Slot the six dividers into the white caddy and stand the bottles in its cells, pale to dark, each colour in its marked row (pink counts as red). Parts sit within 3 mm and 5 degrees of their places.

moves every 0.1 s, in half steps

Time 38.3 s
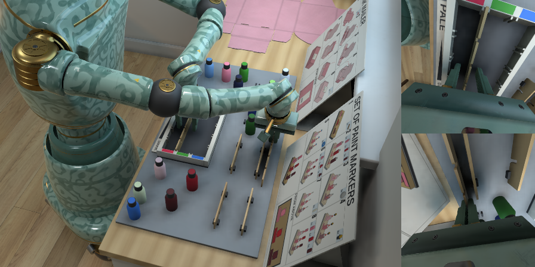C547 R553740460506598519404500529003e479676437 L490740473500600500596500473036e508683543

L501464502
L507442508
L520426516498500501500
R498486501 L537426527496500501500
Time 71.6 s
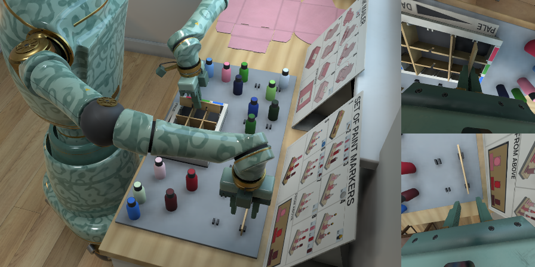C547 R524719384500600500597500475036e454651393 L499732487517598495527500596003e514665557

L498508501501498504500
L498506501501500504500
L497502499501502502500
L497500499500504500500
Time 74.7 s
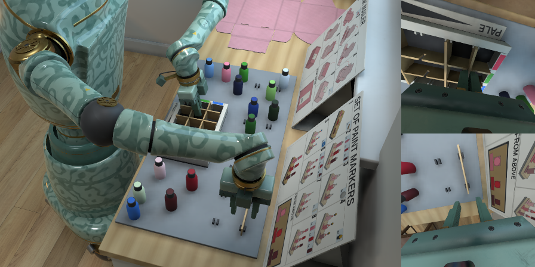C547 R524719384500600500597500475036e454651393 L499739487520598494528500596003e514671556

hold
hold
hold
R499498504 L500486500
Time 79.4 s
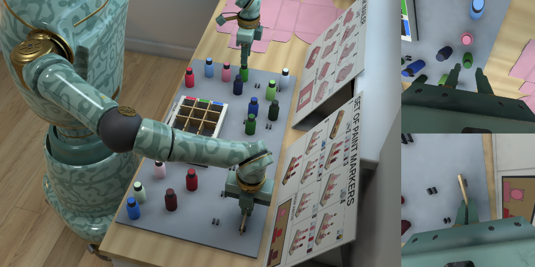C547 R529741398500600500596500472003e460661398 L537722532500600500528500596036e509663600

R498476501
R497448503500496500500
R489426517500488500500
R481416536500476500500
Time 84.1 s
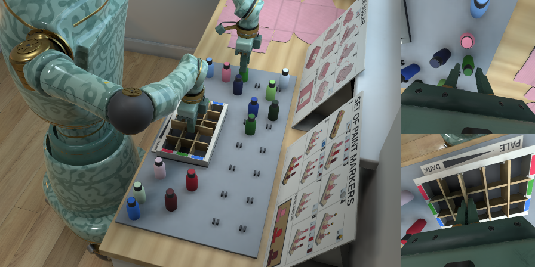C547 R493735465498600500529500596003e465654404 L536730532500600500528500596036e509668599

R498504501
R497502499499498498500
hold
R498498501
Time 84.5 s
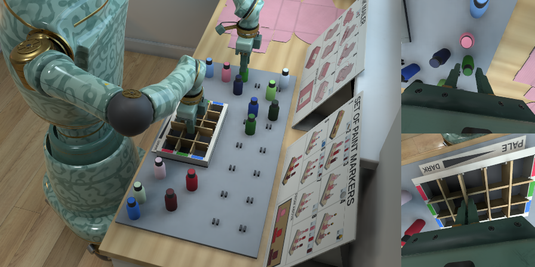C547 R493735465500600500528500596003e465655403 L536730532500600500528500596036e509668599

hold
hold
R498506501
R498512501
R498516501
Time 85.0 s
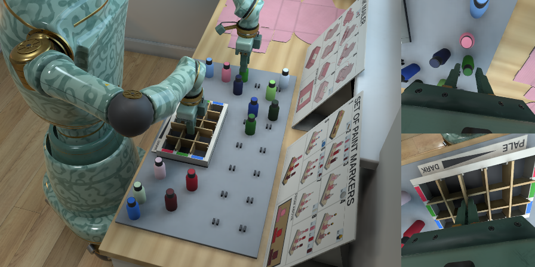C547 R492737465499600500528500596003e465656404 L536730532500600500528500596036e509668599

R498516501
R498512501
R498506501
hold
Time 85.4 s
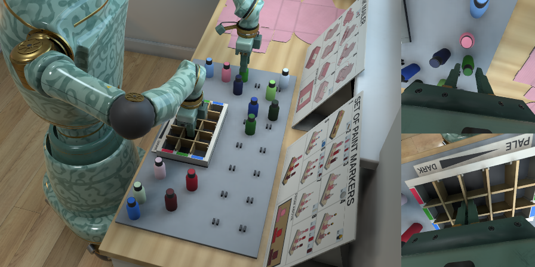C547 R492739465499600500528500596003e465658404 L536730532500600500528500596036e509668599

hold
R500502500500500500533 L498500501500500500481
hold
hold
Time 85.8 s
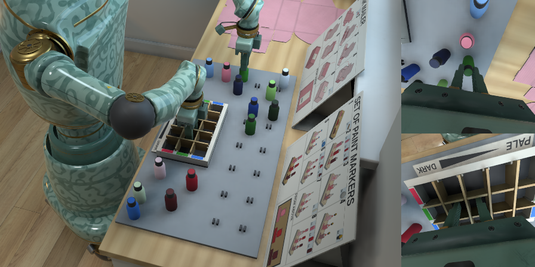C547 R493740465499600500528500596036e465658404 L536730532500600500528500596020e509668599

hold
R497486499 L500486500
R497466499 L500462500500500500496
R497446491 L494436496
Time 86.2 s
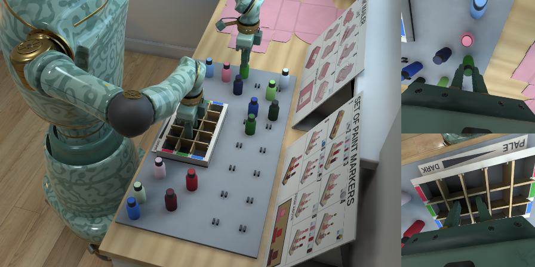C547 R492735465499600500528500596036e465656403 L536724532500600500528500596020e509666599

R493432475 L489416487
R490432453 L476416468
R485446433 L462434446
R484466423 L452460428
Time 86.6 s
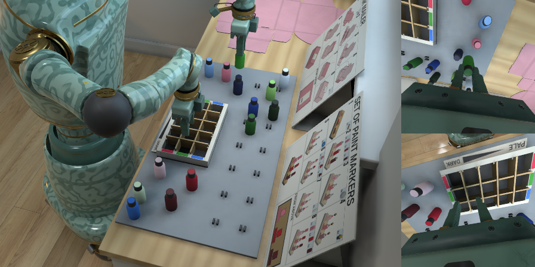C547 R490722453500600501528500596036e455647395 L530709523501600500528500596020e511655595

R484482417 L444480420
R482492413 L444492418501500502500
R482496411 L443496416
R482500411 L441500417
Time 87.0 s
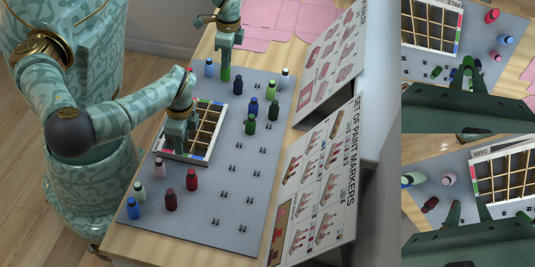C547 R486720434499600501528499596036e440648384 L518707504500600501527499596020e514650579

R482500411497500499500 L441500417e505496418
R482498411 L443498416e500498415
R482498413 L443498416
R485500421 L444500418
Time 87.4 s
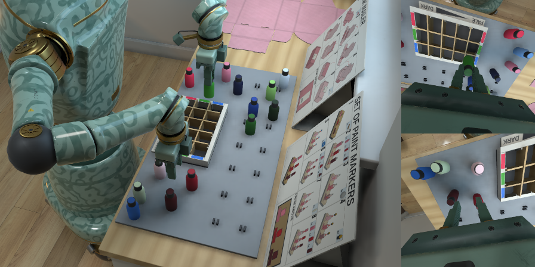C547 R482720414500600501528499596036e424652377 L505707485500600501527499596020e514649559

R486502435 L444506418
R489502451 L450516429
R493502467 L463528449
R495502480 L480534473
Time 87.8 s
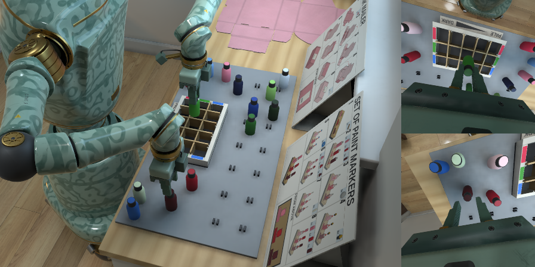C547 R480721404500600501528499596036e416654375 L496712472500600500527499596020e510649543

R499504492 L495534491
R500504500 L499524498
L500512500
L499506503
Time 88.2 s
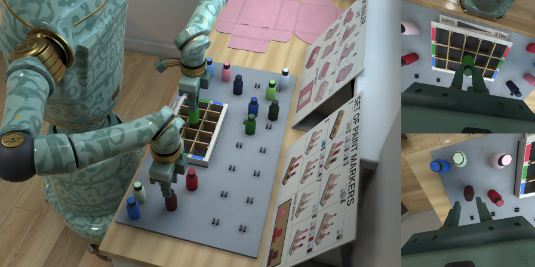C547 R480722404500600500528500596036e415655375 L496717471500600500528500596020e510653541

hold
hold
L500498500
hold
R499504503 L498506501e502514499
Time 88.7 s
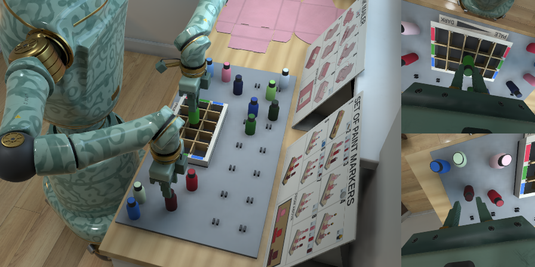C547 R480722404500600500528500596036e415655375 L496717471500600500528500596020e510653541

R498514505 L500522500
R498524505 L501536502
R497528503 L501542502
R498524501 L500536500
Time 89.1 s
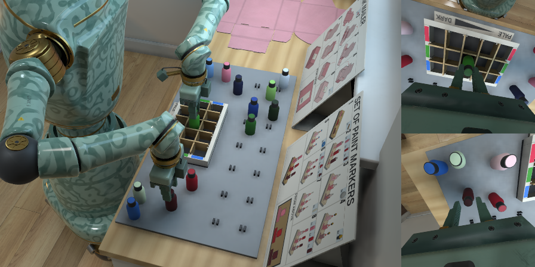C547 R480727405500600500528500596036e416657375 L496725471500600500528500596020e511659541

R498518501 L498526501
R498510501 L498516501
R498506501 L498508501
L500502500
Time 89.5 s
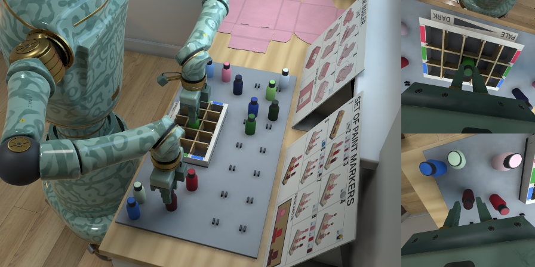C547 R480730405500600500528500596036e416658375 L496728471500600500528500596020e511662541

hold
hold
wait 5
R500498500500500500481 L500502500500500500516
hold
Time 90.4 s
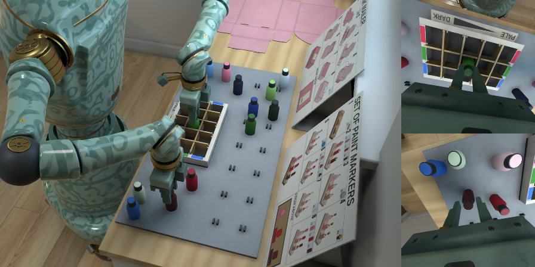C547 R480729405500600500528500596034e416658375 L496728471500600500528500596022e511662541

hold
hold
R499488503 L498484501
R499466503500500500496 L499462503
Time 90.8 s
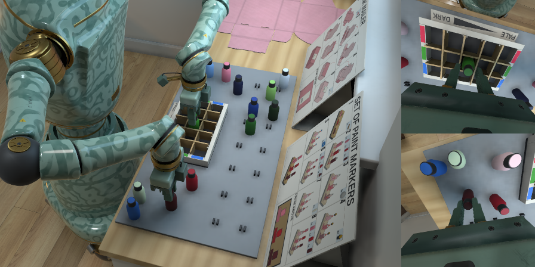C547 R480729405500600500528500596020e416657375 L496728471500600500528500596036e511662541

R499442509 L497454522
R498424524 L495466559
R498422543 L492482587
R497434565 L493492600
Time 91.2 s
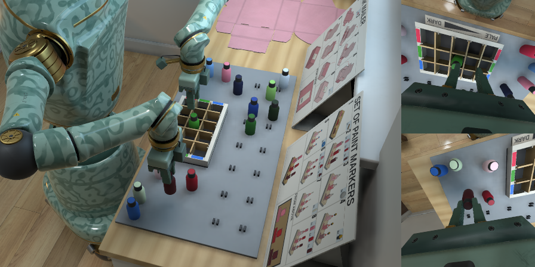C547 R480714410500600500528500596020e416652375 L495720482500600500527500596036e513655552

R496454580 L492498604e513498597
R495472589 L491500607e507502599
R494486593e555466523 L491502607e500500602
R493496596e560466528 L491500607e491500603
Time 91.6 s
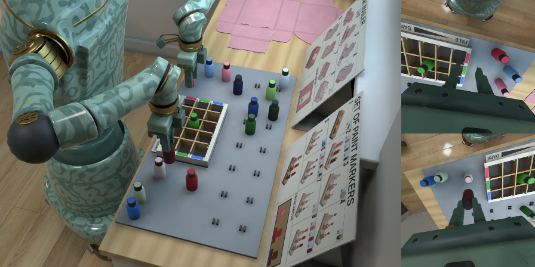C547 R479707428500600499528501596020e427645379 L493720505500600499528501596036e515655574

R493502596 L491500596
R495506595 L492502581502500499500
R496518580 L495502559
R496532556 L497502539
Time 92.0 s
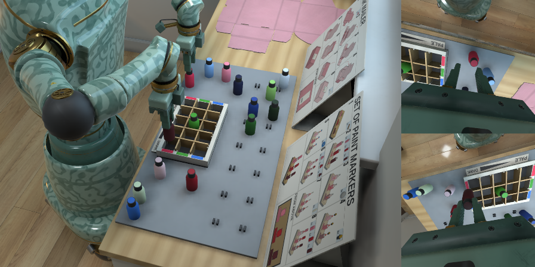C547 R478709448500600499528501596020e442639387 L492720523501600499527501596036e511655592

R496536531 L497504522
R498532511 L499506509
R499522503 L499506503
R500512500
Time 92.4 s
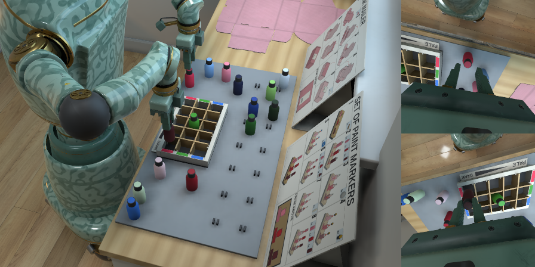C547 R477716452500600500528500596020e447643389 L492722526500600500528500596036e511656595

R500506500
hold
hold
R500498500
hold
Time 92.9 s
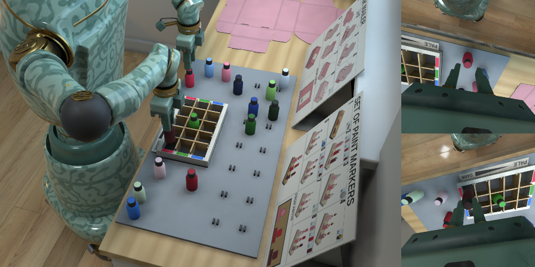C547 R478717452500600500528500596020e447643389 L492722526500600500528500596036e511656595

R500506500 L497506499
R498522501 L495516498
R498536501 L497524499
R498542501 L500528500
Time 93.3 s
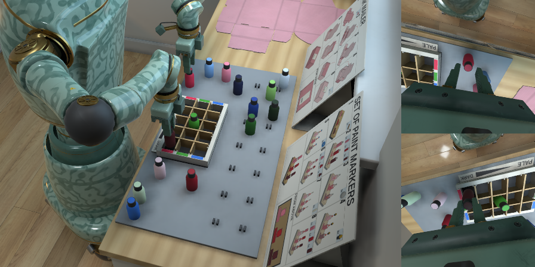C547 R477723452500600500528500596020e448646389 L491726525500600500528500596036e511658594

R500536500 L498526501
R500524500 L498518501
R498516501 L500510500
R498510501 L500506500
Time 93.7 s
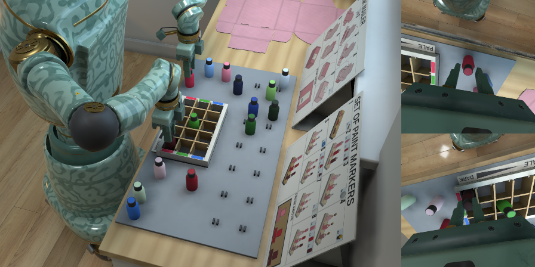C547 R477728452500600500528500596020e449651390 L491730525500600500528500596036e511661594

L498504501
hold
hold
hold
R500502500502500499516 L500498500500500500481
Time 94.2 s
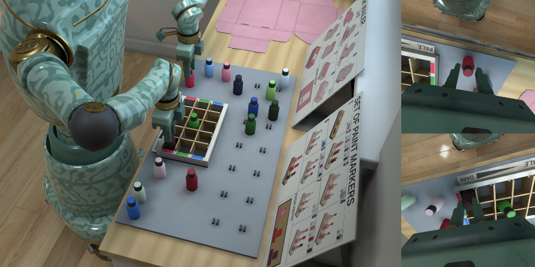C547 R477728452500600500528500596020e450651390 L491730525500600500528500596036e511662594

hold
hold
hold
R498492501 L500486500
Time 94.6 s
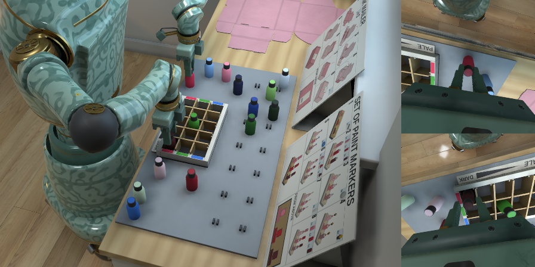C547 R478728452500600501528500596036e449651389 L491730525500600500528500596020e511662594

R497478499 L499464498500500500496
R497462499 L496442489
R497450497 L493422475
R494454483 L492422454
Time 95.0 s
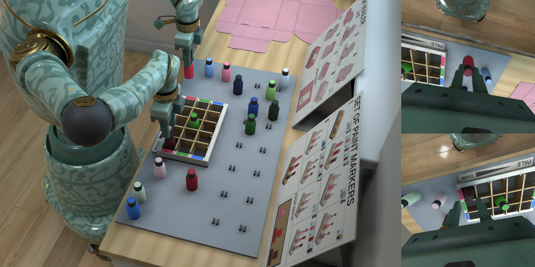C547 R477720451500600501528499596036e447646389 L491716521500600500527500596020e511652591

R489468463 L491436431e511456428
R487484450 L489456415
R484494442498498501500 L486474405
R484498442 L485486403
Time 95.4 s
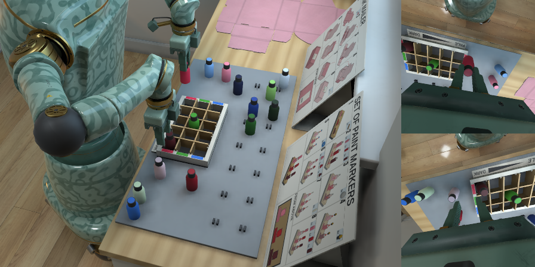C547 R474716440500600500527500596036e436646382 L488707502500600501527499596020e513644572

R483502445 L487496403
R485508452 L489502402
R489514462 L488506400e486514405
R493516475 L490518417
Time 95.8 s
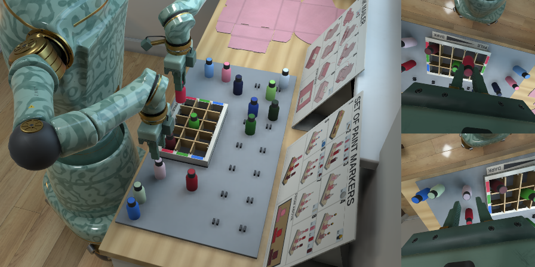C547 R471719430500600500527500596036e425650378 L486708480500600501527499596020e511643550

R497516491 L492532441
R500512500 L497536467
R501506502 L500534489
R500502500 L500526500498500501500
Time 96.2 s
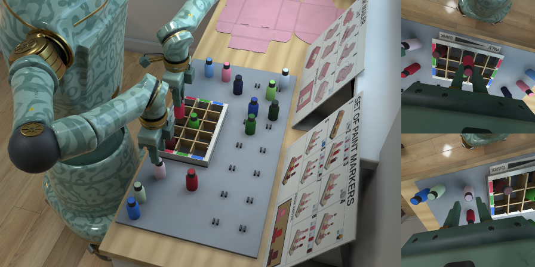C547 R471721430500600500527500596036e424651377 L485716474500600500528500596020e509649541

R498500501 L501514502
L501506502
hold
hold
hold
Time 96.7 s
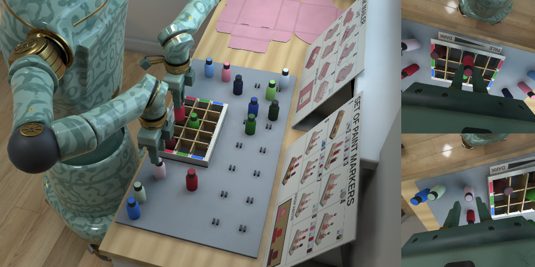C547 R471721430500600500527500596036e424651377 L485717474500600500527500596020e510651541

R499510503 L498514501
R498520505 L498532501
R498528505 L500540500
R499528503 L500540500
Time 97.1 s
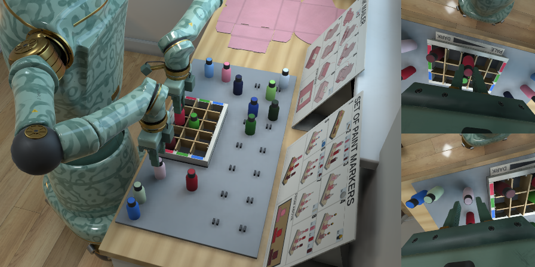C547 R471725430500600500527500596036e425653377 L485723474500600500528500596020e510655541

R498522501 L498532501
R498514501 L498522501
R498508501 L500512500
L500506500
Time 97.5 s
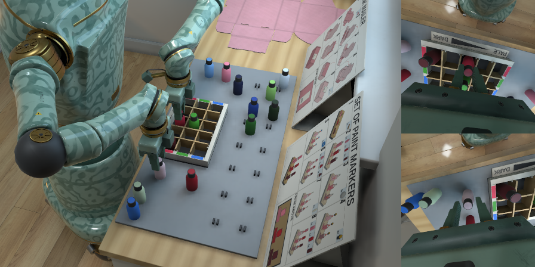C547 R471729430500600500527500596036e426655377 L485729474500600500528500596020e510658540

R500500500
hold
hold
R500500500500500500481 L498502501500500500516
hold
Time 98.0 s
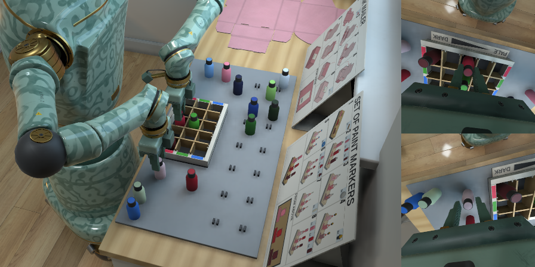C547 R471729430500600500527500596021e426655377 L485729474500600500527500596035e510658540

hold
R498498501
R498494501500500500496 L500494500
R498474501 L501476502e501490504
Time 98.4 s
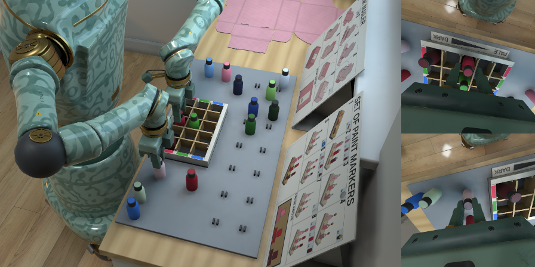C547 R471728430500600500527500596020e426655377 L485728474500600500528500596036e510658540

R501448502 L502456506e503478509
R503422514 L514446527
R506410530 L530448551
R515424561 L543466570
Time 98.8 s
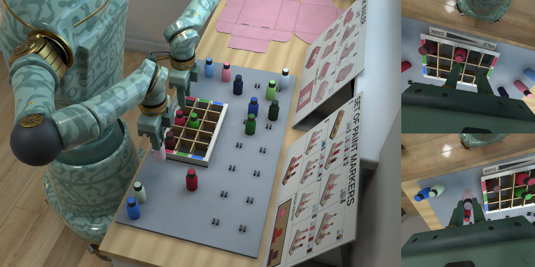C547 R472712435500600500527500596020e426647378 L490717482500600500527500596036e512652548

R523450585 L549488578
R528474598 L554500581
R528488605 L552500581
R527496607 L550500582e501512593
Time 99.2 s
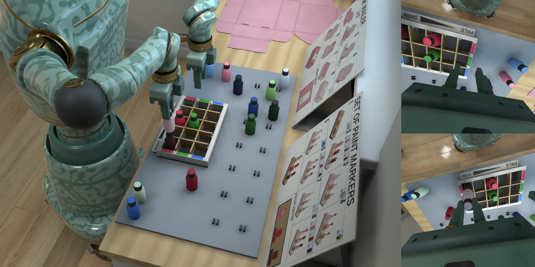C547 R478707456499600499527501596020e446637391 L501717500500600500527500596036e515651568

R527500607 L552500581e495514589
R529500606 L552500581e490512586
R528500605 L549498580
R529504606 L552498581
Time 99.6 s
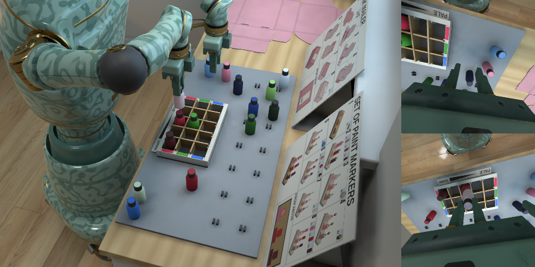C547 R485707479499600499527501596020e463633410 L513717518500600500528501596036e513654588

R527508603 L549500580501500497500
R521522579 L543506568
R514534552 L532510550
R507536525 L518516528
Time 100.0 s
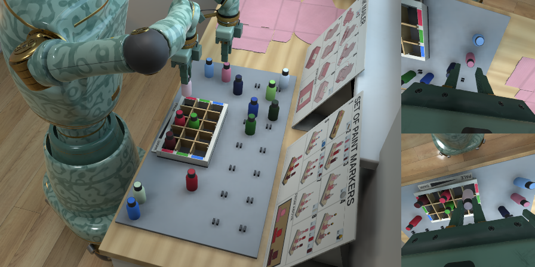C547 R489712494500600499527501596020e473635427 L521719531500600500528500596036e508657602

R503530508 L508518512
R500520500502500499500 L502514506
R500510500 L499508503
R498504501 L498504501
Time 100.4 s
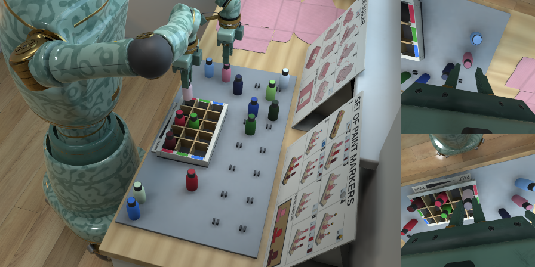C547 R490716495500600500527500596020e474638428 L522722533500600500528500596036e507659603

hold
L499500498
hold
hold
hold
